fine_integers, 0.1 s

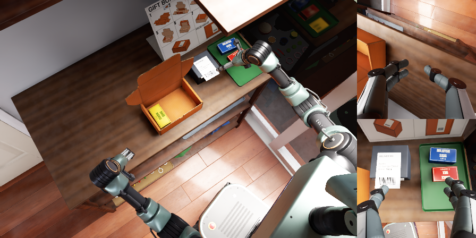R 585 -443 992, 45 -12 -88, -26 -96 -1, 117, tips 0 -68 145, 12 67 147, -12 66 147. L 643 195 976, 16 -35 -92, 1 94 -35, 32, tips 0 25 145, 12 -24 147, -12 -24 146. Base. Camera 334 235 2089, 22 -27 -94, -76 -64 1
58546,-44280,99241,29662,-3995,7385,11725,0,-6793,14528,1152,6657,14693,-1151,6628,14671,64257,19457,97571,-317,29289,-5376,3155,0,2461,14509,1152,-2396,14661,-1152,-2412,14645,0,0,0

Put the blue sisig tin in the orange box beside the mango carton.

61111,-48394,97311,29424,-4628,7326,11765,0,-6786,14532,1152,6660,14698,-1151,6630,14665,64277,19473,97552,-318,29288,-5389,3177,0,2383,14512,1152,-2455,14645,-1151,-2441,14691,11,14,1
